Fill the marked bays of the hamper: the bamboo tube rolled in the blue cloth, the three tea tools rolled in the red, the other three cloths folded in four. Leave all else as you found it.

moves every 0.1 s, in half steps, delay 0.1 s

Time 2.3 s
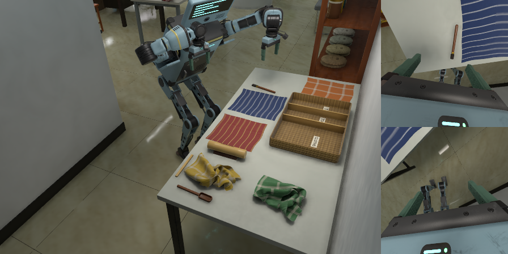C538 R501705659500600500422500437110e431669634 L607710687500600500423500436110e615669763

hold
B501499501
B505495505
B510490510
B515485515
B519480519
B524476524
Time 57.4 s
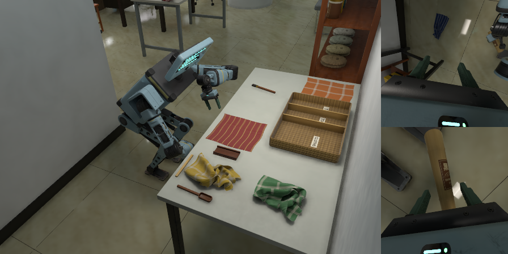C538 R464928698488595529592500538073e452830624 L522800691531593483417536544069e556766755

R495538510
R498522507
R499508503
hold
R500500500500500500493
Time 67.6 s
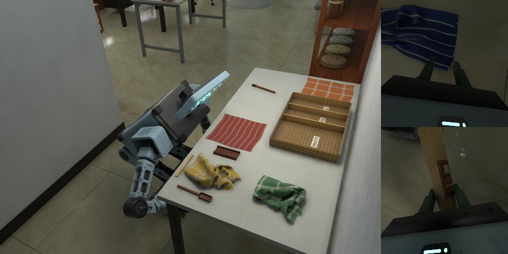C538 R457896546485598508598516487044e412811495 L561954627538590480440507420045e513852688

L498500501499500498500
hold
L501500502500500500500
hold
L500500500
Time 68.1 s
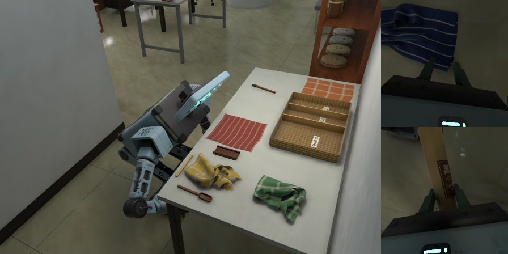C538 R457896546485598508598516487044e412811495 L561954627539590479440507420045e513853688

L498502501
L498510505
L498520511
L499518509
L501510502
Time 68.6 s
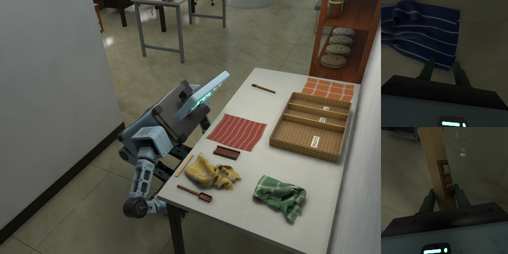C538 R457896546485598508598516487044e412811495 L560957628539590480440508420045e512853687

L500506500
L500506500
hold
L500504500
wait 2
L500504500502500499493
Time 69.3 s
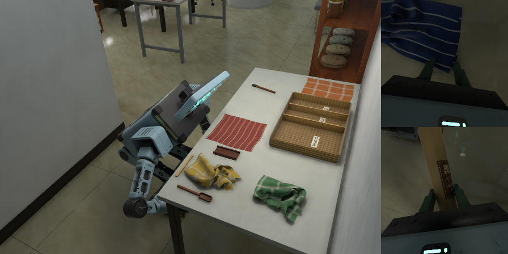C538 R457896546485598508598516487044e412811495 L560958628539590479440507420045e512853686

hold
L501504502
hold
L501504504500500500490
L501504504500500500490e506500498
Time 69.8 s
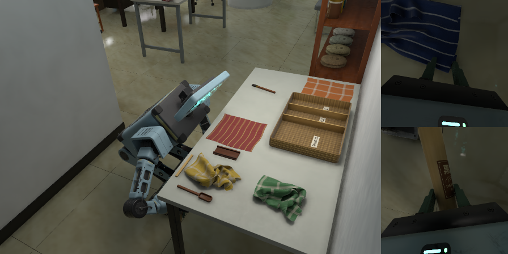C538 R457896546485598508598516487044e412811495 L560958628538590479440507420028e512853686

Le506500498
hold
hold
L504502505502498499493
hold
hold
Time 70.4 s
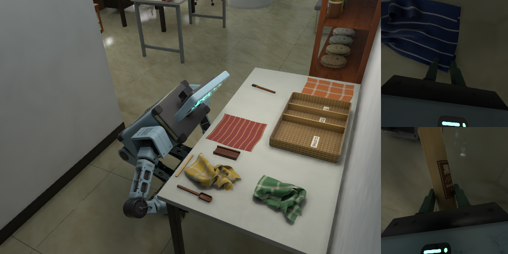C538 R457896546485598508598516487044e412811495 L560958628538590479440506420022e513853686

hold
L503502501502500499492
hold
hold
hold
